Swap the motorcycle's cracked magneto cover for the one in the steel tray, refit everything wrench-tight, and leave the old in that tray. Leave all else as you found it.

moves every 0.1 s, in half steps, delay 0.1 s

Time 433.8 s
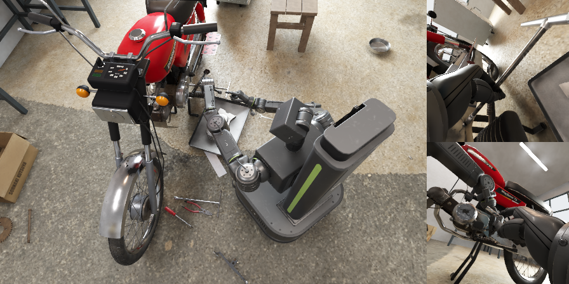C562 R501832495405529507475409534000t528565579i524595601m505534554r491532549l481531546e613820458 L468826515472595512483507402000t507463604i516469601m506462551r492464546l481465543e487777414

R515570574i500496501
R519534599i499495502
R520492605
R519452599i498498501 L501496496
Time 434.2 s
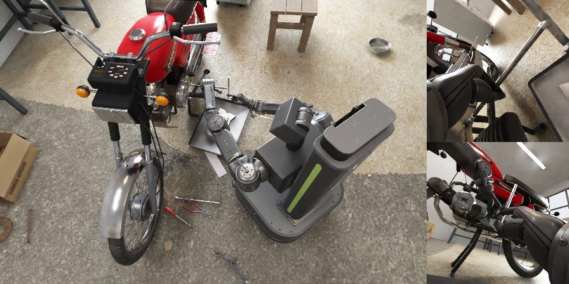C562 R503846505404528507476409535000t528565579i526593601m505534554r491532549l481531546e602819459 L468826515472595512483507402000t507463604i516468601m506462551r492464546l481465543e487777414

R513420573
R507396541
R501390498e570464527
R494396458i499502499
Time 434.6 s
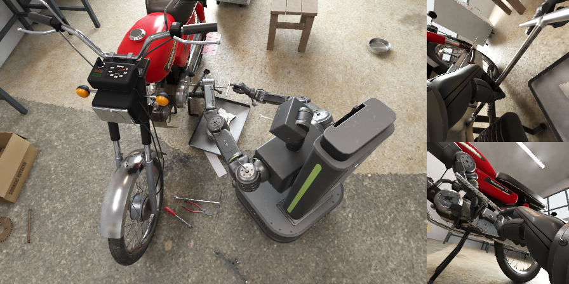C562 R505836518404528507476410535000t528565579i524590603m505534554r491532549l481531546e601812465 L468826515472595512483507402000t507463604i516468601m506462551r492464546l481465543e487777414

R488422423
R482456399i500503498
R480496392i501503499
R483536398
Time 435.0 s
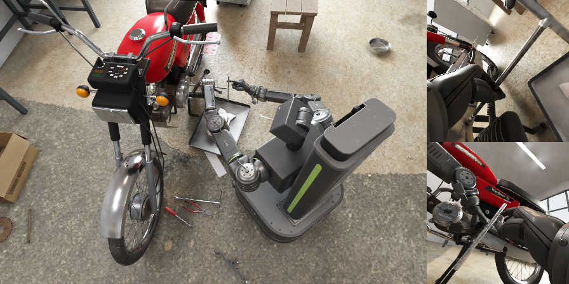C562 R503822509405529508475410535000t528565579i522591602m505534554r491532549l481531546e613811465 L468826514472595512483507402000t507463604i516469601m506462550r492464546l481465543e486777414

R488572423i502502500
R493598454i502500500
R501606496
R507602535i501498501
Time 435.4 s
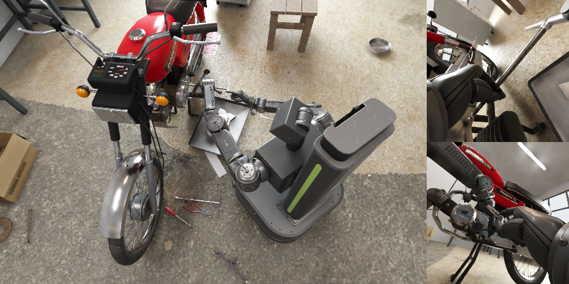C562 R501831495404528508476410535000t528565579i524596601m505534554r491532549l481531546e614819458 L468826514472595512483507402000t507463604i516469601m506462551r492464546l481465543e486777414

R510576549i501496501
R508542536
R504516517i499496501 L503494497
Ri499499501
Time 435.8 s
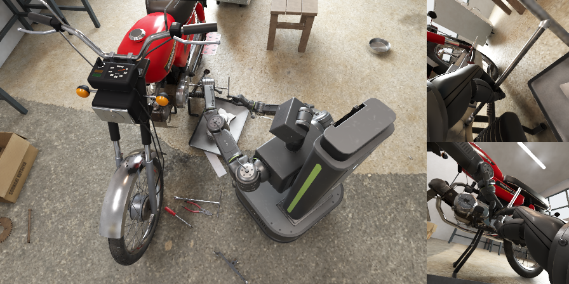C562 R502845500404528507476409535000t528565579i526594601m505534554r491532549l481531546e605820458 L468826515472595512483507402000t507463604i516468601m506462551r492464546l481465543e487777414

Ri498499501
hold
R500498506i498500500
R507498538
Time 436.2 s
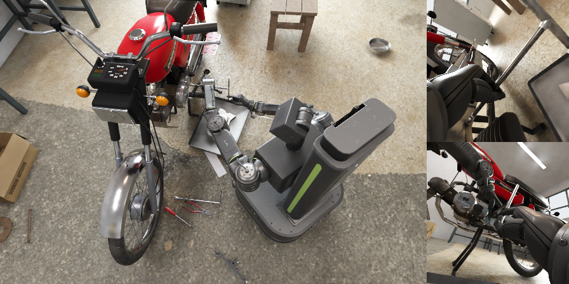C562 R502846501404528507476409535000t528565579i525592602m505534554r491532549l481531546e605820458 L468826515472595512483507402000t507463604i516468601m506462551r492464546l481465543e487777414

R514494576
R518468595i498500500
R516440591
R511410563
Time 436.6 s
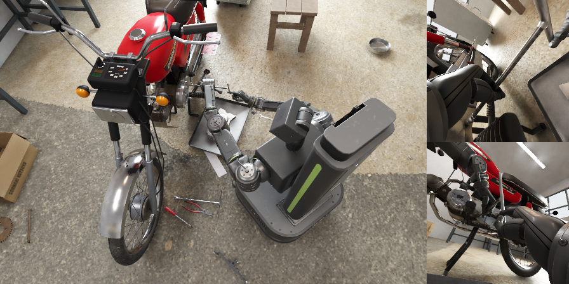C562 R504846509404528507476409535000t528565579i525591602m505534554r491532549l481531546e599817461 L468826515472595512483507402000t507463604i516468601m506462551r492464546l481465543e487777414

R506394529i499502500
R498390485
R491400447i500503499
R486432413e564510487
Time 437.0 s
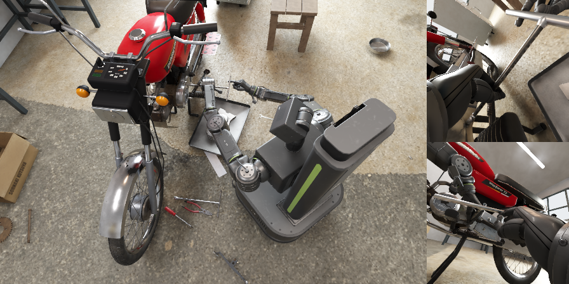C562 R505830518404529507476410535000t528565579i523591603m505534554r491532549l481531546e606811466 L468826515472595512483507402000t507463604i516468601m506462550r492464546l481465543e487777414

R483466395i501502499
R483512392i502502499
R484548403
R490582433i503501499
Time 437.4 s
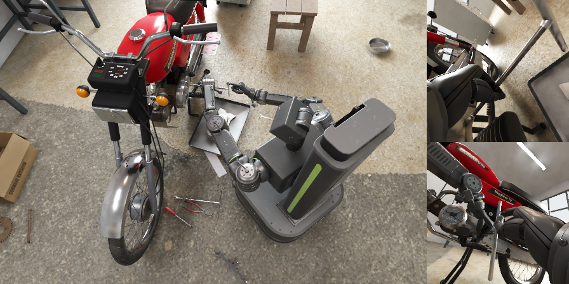C562 R503821505405529508475410535000t528565579i522593602m505534554r491532549l481531546e615814463 L468826514472595512483507402000t507463604i516469601m506462550r492464546l481465543e486777414

R493600465i502499500
R502606510
R510596546i501497501
R517566581i500496501 L503492497
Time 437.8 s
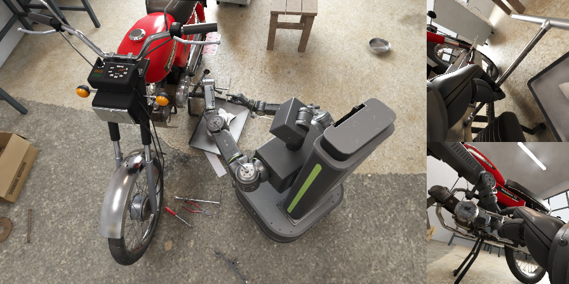C562 R501835495404528507476410535000t528565579i525597600m505534554r491532549l481531546e611821457 L468827514472595512483507402000t507463604i516469601m506462551r492464546l481465543e486778414

R519532599
R520486605i498497501
R518450595
R513416570i498499501
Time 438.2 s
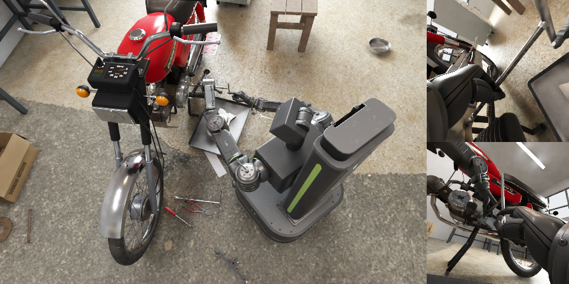C562 R504845510404528507476409535000t528565579i526592601m505534554r491532549l481531546e600817461 L468826515472595512483507402000t507463604i516468601m506462551r492464546l481465543e486777414

R507396538i498499501
R500390494i498500501
R493398454i498500500
R486426419i499502499
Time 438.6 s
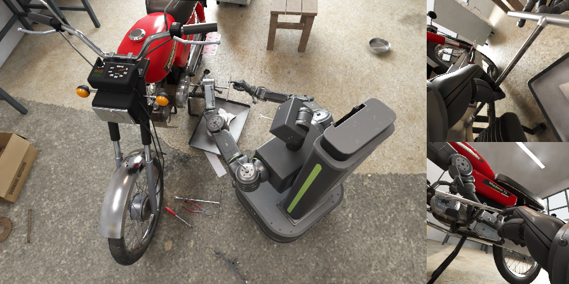C562 R506833519404528507476410535000t528565579i524589603m505534554r491532549l481531546e605811466 L468826515472595512483507402000t507463604i516468601m506462551r492464546l481465543e486777414

R483458398i500502499
R483502392i501503499e529540461
R482540399i502502500e510546455
R488576426i502502500
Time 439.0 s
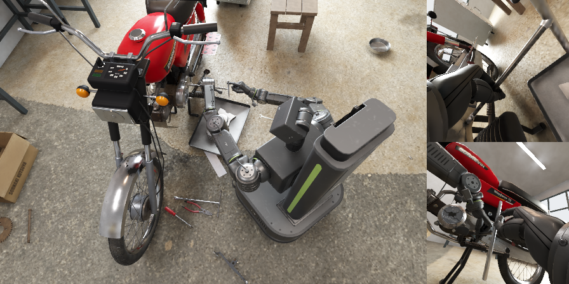C562 R503822504405529508475410535000t528565579i522591602m505534554r491532549l481531546e615815462 L468826514472595512483507402000t507463604i516469601m506462551r492464546l481465543e486777414

R493600457i503501500 L504496498
R502608501i503500500
R508600539i502500500
R514572576i501499500
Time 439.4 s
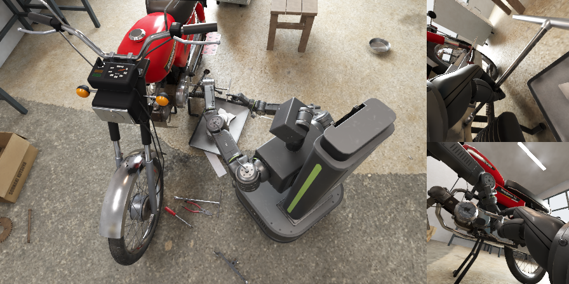C562 R502836495404528507476410535000t528565579i525596601m505534554r491532549l481531546e612821457 L468827514472595512483507402000t507463604i516468601m506462551r492464546l481465543e486778414

R518540598i499498501
R520494605i498497501
R519456599i498497501
R515420574i498498501
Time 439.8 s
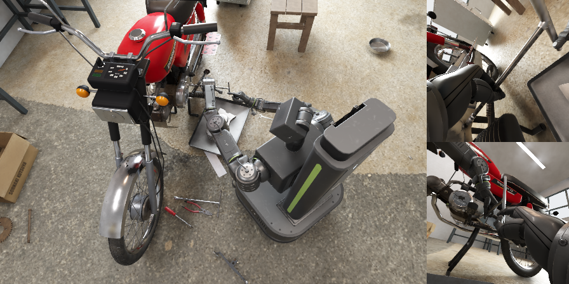C562 R504846509404528507476409535000t528565579i527594601m505534554r491532549l481531546e600818460 L469826515472595512483507402000t507463604i516468601m506462551r492464546l481465543e486777414

R509398545i498498500
R502390501i498499500
R495394463
R486420424i499502499
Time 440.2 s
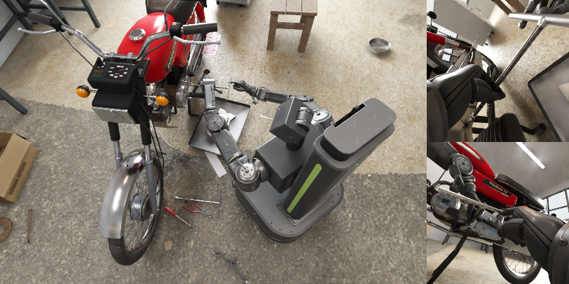C562 R506831518404529507476410535000t528565579i524589603m505534554r491532549l481531546e605811466 L469826515472595512483507402000t507463604i516468601m506462551r492464546l481465543e486777414

R482450402
R481496391i500502499
R483528398e516546458
R488532429i502501500
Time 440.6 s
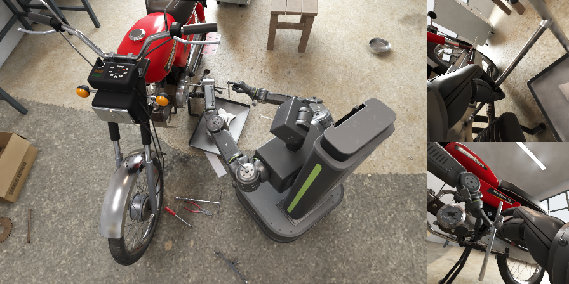C562 R504821507405529508475410535000t528565579i522590602m505534554r491532549l481531546e615815462 L469826514472595512483507402000t507463604i516469601m506462550r492464546l481465543e486777414

R495520463
Ri502501500
Ri501500500
Ri501500500
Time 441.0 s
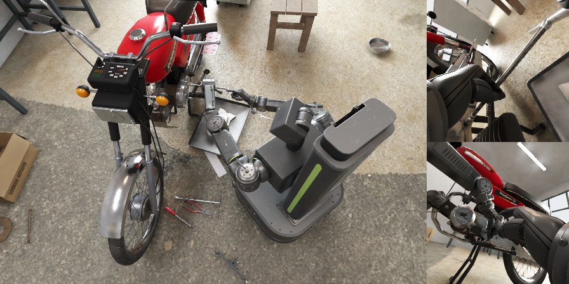C562 R502826496404529507476410535000t528565579i524593602m505534554r491532549l481531546e616819458 L469826514472595512483507402000t507463604i516469601m506462551r492464546l481465543e486778414

hold
R500518494i501499501
R496556486
R500590494
R503604518
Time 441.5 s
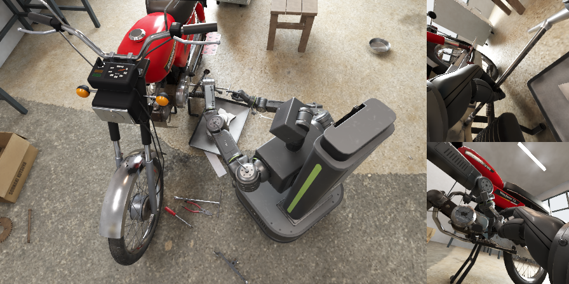C562 R502829495404528507476409535000t528565579i525596601m505534554r491532549l481531546e615820458 L469827514472595512483507402000t507463604i516468601m506462551r492464546l481465543e486778414

R511590552
R515564583i498497501 L503494497
R519526599
R521484606i498498501
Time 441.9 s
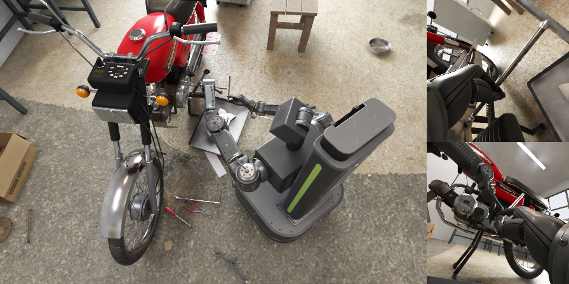C562 R503845501404528507476409535000t528565579i526593602m505534554r491532549l481531546e606820458 L469826515472595512483507402000t507463604i516468601m506462552r492464546l481465543e486777414

R517444592i497497501
R513412570
R505396531
R499388489
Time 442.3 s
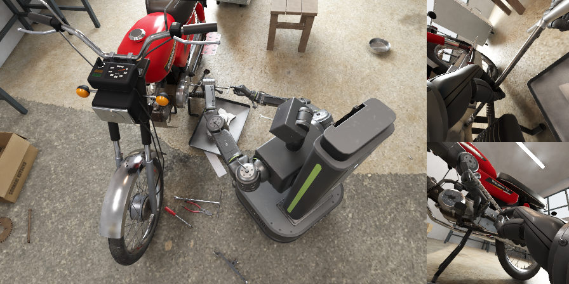C562 R506839517404528507476409535000t528565579i524589603m505534554r491532549l481531546e601814464 L469826515472595512483507402000t507463604i516468601m506462551r492464546l481465543e486777414

R492402448i500502499
R486426416i500503499
R482466396i501503499
R481506391i502504498
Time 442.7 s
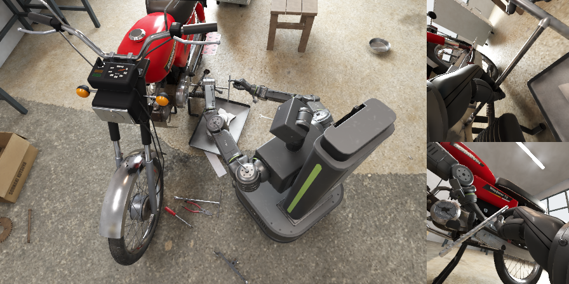C562 R505823512405529508475410535000t528565579i522589603m505534554r491532549l481531546e612812465 L469826514472595512483507402000t507463604i516468601m506462550r492464546l481465543e486777414

R484546403i502504498
R488580429i503503499e490540462
R493600465i502500500
R502608504i502500500
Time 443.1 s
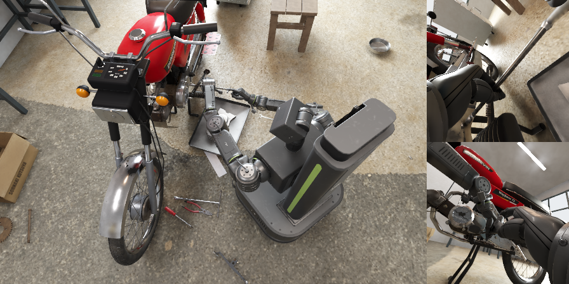C562 R502828496404529508476410535000t528565579i523595601m505534554r491532549l481531546e615820457 L469827514472595512483507402000t507463604i516469601m506462551r492464546l481465543e486778414

R509594545i501499501
R517572578501500498500
R519532599503500497500i499498501
R520492608503500497500i498496501
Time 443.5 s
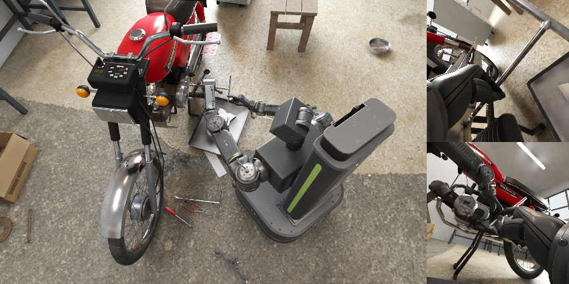C562 R503844501404528507476409535000t528565579i526596601m505534554r491532549l481531546e607821458 L469826515472595512483507402000t507463604i516468601m506462551r492464546l481465543e486778414

R519452597i498497501
R515418574501502498500
R508398539503502500500i499500500
R498388499i499501500
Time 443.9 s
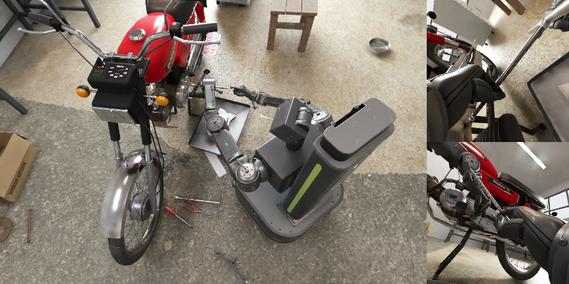C562 R506840517405529507475409534000t528565579i525591602m505534554r491532549l481531546e600814464 L469826515472595512483507402000t507463604i516468601m506462551r492464546l481465543e486777414

R492398458503500500500 L503498497
R486422422504500498500
R485454405i500501499
R485486405i500501499
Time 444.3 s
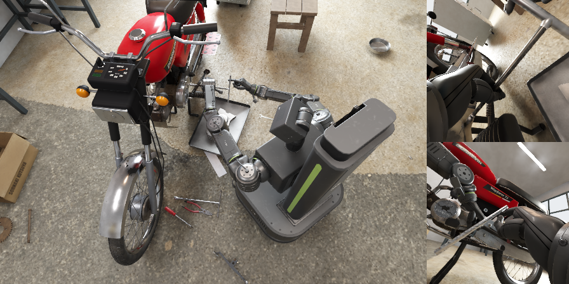C562 R505823513405529508475409533000t528565579i523591603m505534554r491532549l481531546e612811465 L469826514472595512483507402000t507463604i516468601m506462551r492464546l481465543e486777414

R486510419504498501500
R489526437i501501500
R491532455
R495532469503500500500
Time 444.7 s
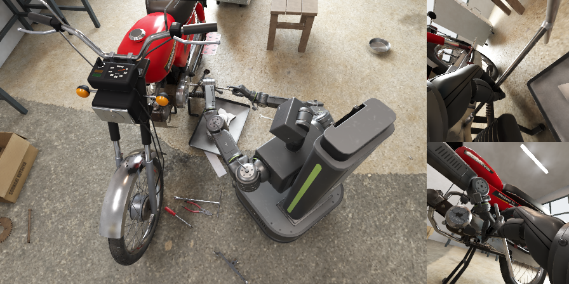C562 R503823499405529509475408531000t528565579i523593601m505534554r491532549l481531546e616817460 L469826514472595512483507402000t507463604i516468601m506462551r492464546l481465543e486778414

R499518492500496497500i501499500
R505500518497492495500
R510478546491484489500
R515462571486478485500i501499501
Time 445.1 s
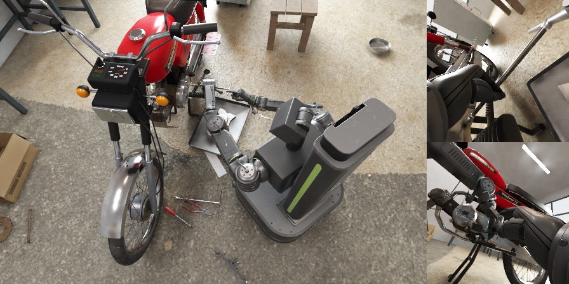C562 R503827496405530507473409531000t528565579i524593601m505534554r491532549l481531546e616818459 L469827515472595512483507402000t507463604i516468601m506462551r492464546l481465543e486778414

R520454587483474483500i500499501
R523450595482472481500
R521454588483476483500
R518460574488480484500
